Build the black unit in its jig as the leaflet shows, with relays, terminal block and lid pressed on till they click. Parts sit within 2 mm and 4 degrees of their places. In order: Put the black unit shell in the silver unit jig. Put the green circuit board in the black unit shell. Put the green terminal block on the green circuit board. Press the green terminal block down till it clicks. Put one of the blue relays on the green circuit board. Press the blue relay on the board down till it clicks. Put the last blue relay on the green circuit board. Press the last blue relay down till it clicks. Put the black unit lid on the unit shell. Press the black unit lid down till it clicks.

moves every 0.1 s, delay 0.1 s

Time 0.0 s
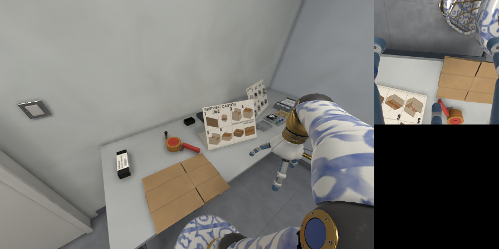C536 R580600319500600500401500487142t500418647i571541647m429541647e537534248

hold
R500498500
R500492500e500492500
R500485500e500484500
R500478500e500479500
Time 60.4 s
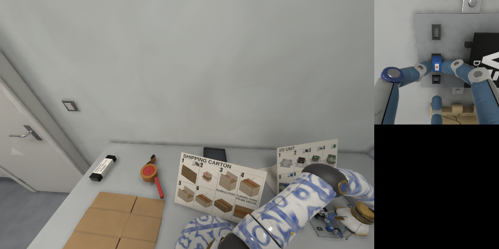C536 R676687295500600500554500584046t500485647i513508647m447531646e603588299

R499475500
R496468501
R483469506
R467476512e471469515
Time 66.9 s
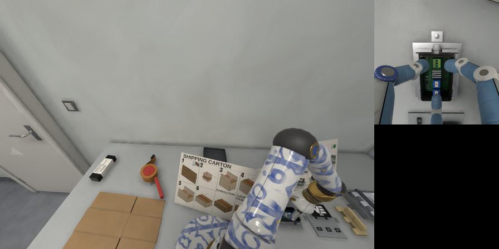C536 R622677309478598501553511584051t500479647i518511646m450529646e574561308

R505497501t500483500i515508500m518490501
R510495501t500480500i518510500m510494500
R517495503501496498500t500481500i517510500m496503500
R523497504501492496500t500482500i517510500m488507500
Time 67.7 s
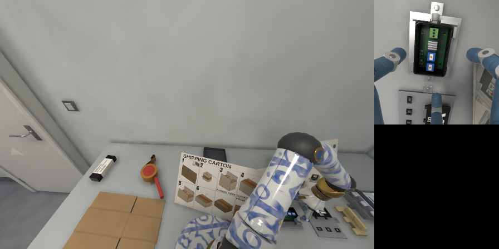C536 R638675312484599499540507591098t500443647i549528647m451529647e581567308

R516500503501495497500m499500500
R511500502501497498500
R505500501
hold
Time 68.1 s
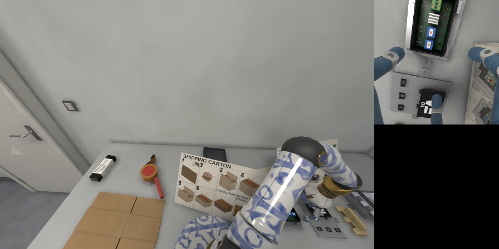C536 R644675313487599499534505594099t500443647i549529647m450529647e584569308

hold
hold
R507500501500498499500
R514500503500496498500
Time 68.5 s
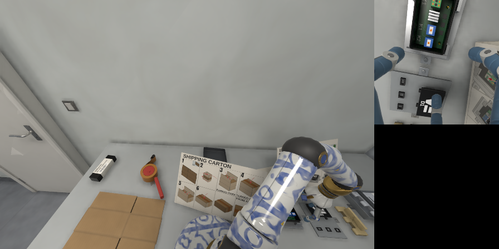C536 R645675313487599500534505594099t500443647i549529647m450529647e584569308

R525500504500493497500
R535500506501490495500e515518500
R543501507501488494500
R546502508501487494500
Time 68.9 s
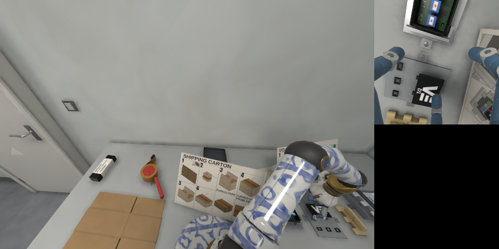C536 R657675315492600499523503597099t500443647i550529647m450529647e590577307

R541504507501487494500
R532507505501489494500
R523511504501493495500
R517515503
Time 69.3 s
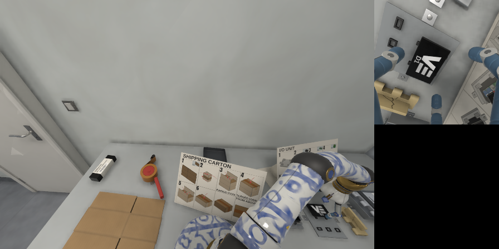C536 R672677318499600499506501600099t500443647i550529647m450529647e598586305

R509515502
R503511501
R500505500
hold
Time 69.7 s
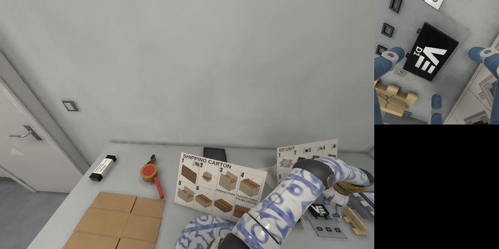C536 R676682319501600499505501600099t500443647i550529647m450529647e600591304

R500500500
hold
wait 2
R499504500
R499508500501500501500
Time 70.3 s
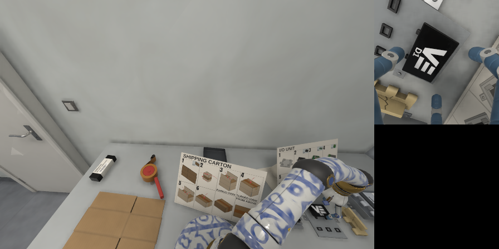C536 R676683319501600499505501600099t500443647i550529647m450529647e600591305

R499511500
R500512499
R499511499
R500507500
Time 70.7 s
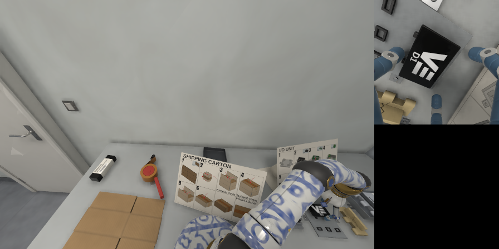C536 R675687319500600500505500600099t500443647i550529647m450529647e601593304

R500503500
hold
hold
Rt500505500i491495500m508496500
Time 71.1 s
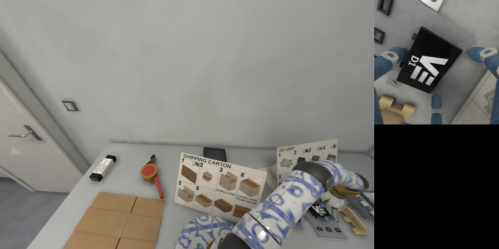C536 R675689319500600500505500600099t500443647i550529647m450529647e601594304

Rm509495500
Ri491495500m509495500
Ri493496500m508495500
Ri493496500m507496500
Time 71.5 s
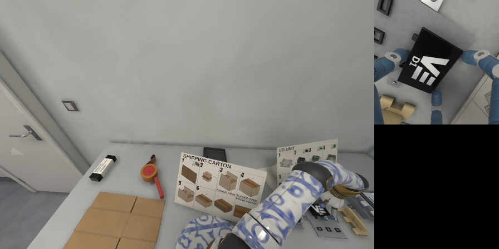C536 R675689319500600500505500600081t500447647i540523647m459523647e601593304

Ri493496500m507496500
Ri494496500m507496500
Rt500502499i494496499m507496499
Rt500503499i493495499m507495499
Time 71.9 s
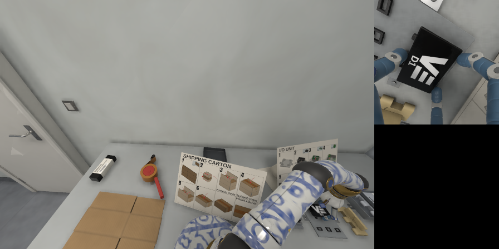C536 R675689319500600500505500600072t500446647i533520647m467520647e601593304

Rt500504499i493495499m507494498
Rt500506499i494495499m506494498
Rt500508500i495495499m505494499
R500499500t500510501i498495500m502495500
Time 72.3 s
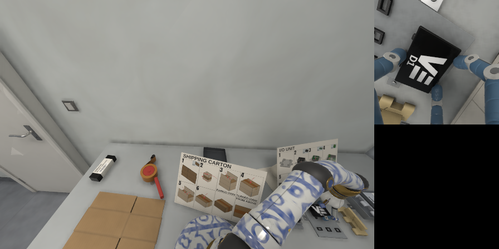C536 R675689319500600500505500600066t500446646i529518646m471517646e601593304

R500494500
R500486500
R498475500
R494468500
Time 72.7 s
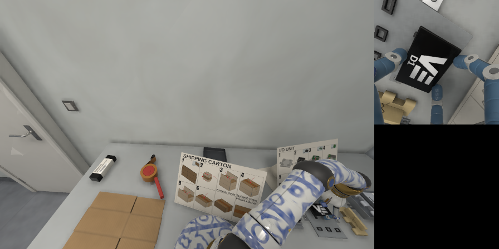C536 R675683319500600500505500600066t500446647i529518647m471518647e600590304

R478472498e479468507
R461481496
R450490495
R447497495
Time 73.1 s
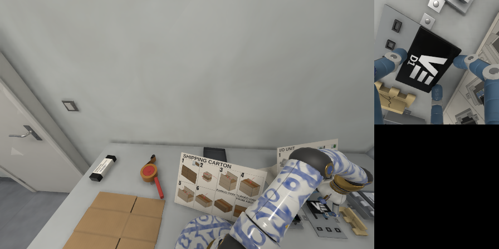C536 R662674317501600501505499600066t500446647i529518647m471518647e589574307

R447500495
R447500495
R451501495e471476500
R457502495e476482500
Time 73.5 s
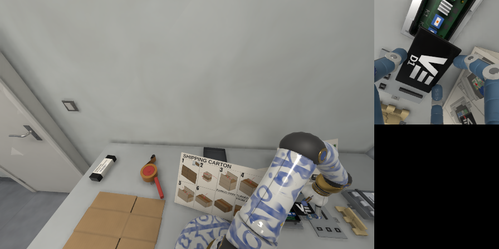C536 R640674315501600501505499600066t500446647i529518647m471518647e576561306

R466504496e483488500
R475507497
R485508499500501501500
R493507500
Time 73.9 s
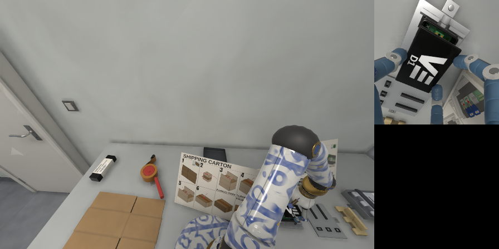C536 R629677314501600500506499600066t500446647i529518647m471518647e570557306

R498504500
R500502500
hold
hold
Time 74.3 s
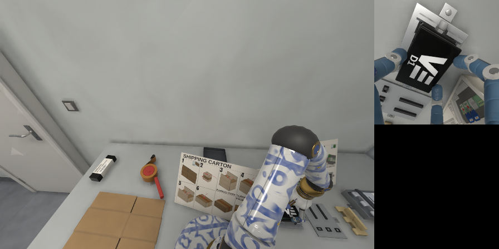C536 R629678314500600500506499600066t500446647i529518647m471518647e571558306

R501502499500499500500
R501505498500498500500
R500506498
R500505499
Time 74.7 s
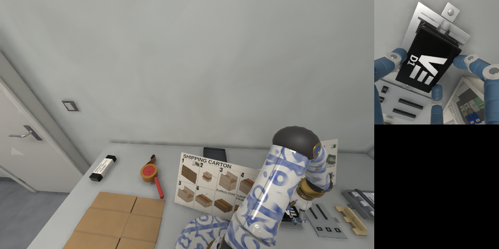C536 R629680313500600500504500600066t500446647i529518647m471518647e572558306

R500503500
hold
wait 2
Rt500489499i506504500m494504500
Rt500488499i507504501m493504501
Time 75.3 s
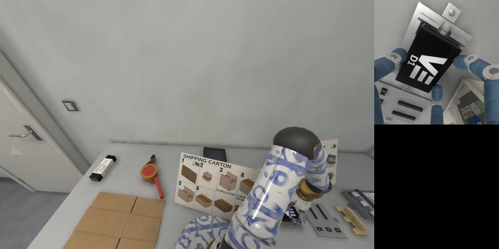C536 R629681313500600500504500600068t500445647i530519647m470518647e572559307

Rt500488499i507504501m493504501
Rt500493500i506503500m494503500
Rt500501500i504502499m496502499
Rt500504500i502500498
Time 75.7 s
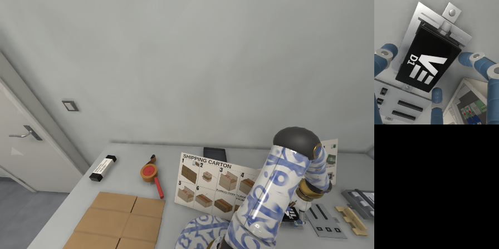C536 R629681313500600500504500600088t500433646i538523648m462522647e572559307

Ri501500499
hold
hold
R500493499
R499487496
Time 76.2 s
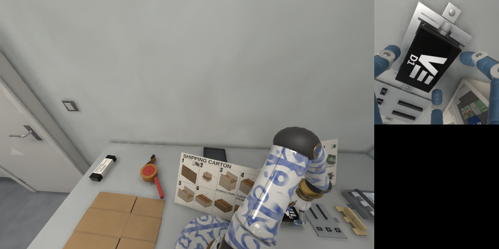C536 R629681313500600500504500600086t500437646i539523647m461523647e572558306

R498489485
R498495475m500499500
R499501476499501500500
R499505483
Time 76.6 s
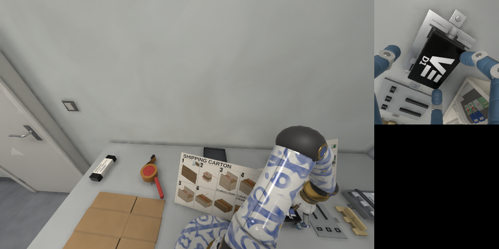C536 R628677306500600501505499600086t500437646i539523647m461523647e572555302

R500508492
R500509497
R500509500
R500511500m499500501
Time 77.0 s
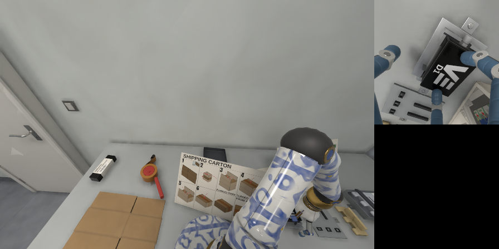C536 R629679303501600500505500600087t500437646i539523646m461523646e574556302

R500510500
R500510500
Rm499500501
hold
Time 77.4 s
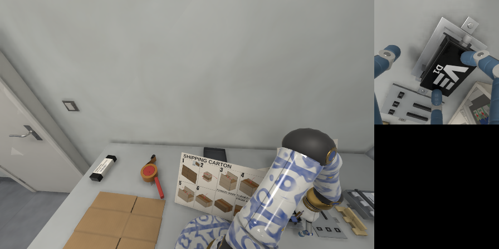C536 R629679303501600502505498600086t500437646i540523645m462522645e574556301

R500509500
R500504500i500500501m500500501
R500497499t500499500i501500500
R500485499t500498500i501501500m499501500
R499472498t500497500i504503500m495502500
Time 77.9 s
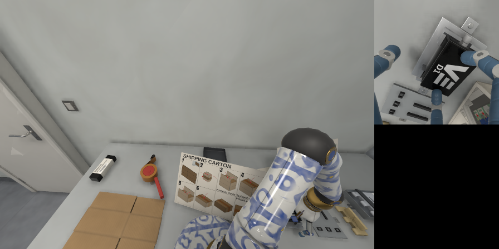C536 R628677303500600500505500600087t500436646i540523646m461523646e572554300

R499463491t500495500i512507501m486508500e481483490
R499461484t500491500i516509501m482510501e481482485
R499464480500500501500t500490500i518510500m481511500e484483483
R498469480t500488501i517510500m483510500
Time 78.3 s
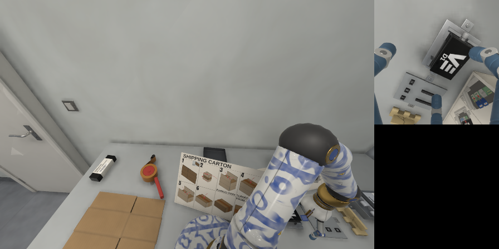C536 R628661297501600500505500600119t500427646i556532647m444532647e564547294

R499476483t500493501i515509500m485509500
R499481486t500494500
R500487491
R500492494t500499500
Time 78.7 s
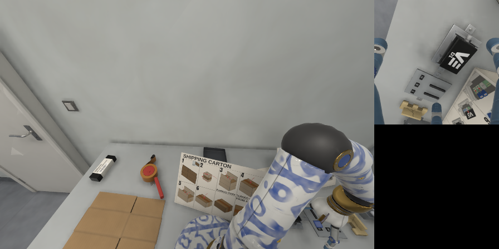C536 R628653291500600500505500600142t500418647i571541647m429541647e561543289

hold
hold
R500500500
hold
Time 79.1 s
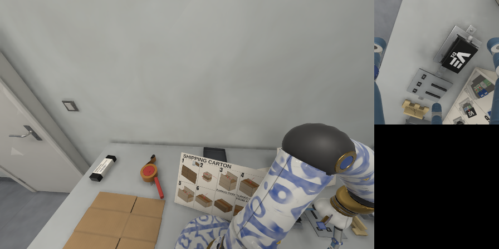C536 R628652290500600500505500600142t500418647i571541647m429541647e560543288

hold
hold
hold
hold
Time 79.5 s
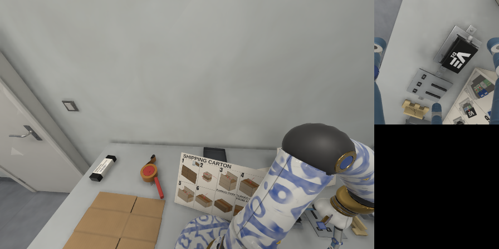C536 R628652290500600500505500600142t500418647i571541647m429541647e560543288

hold
hold
hold
hold
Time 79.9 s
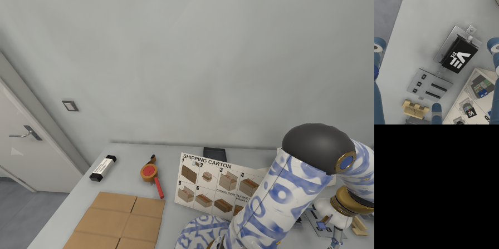C536 R628652290500600500505500600142t500418647i571541647m429541647e560543288

done
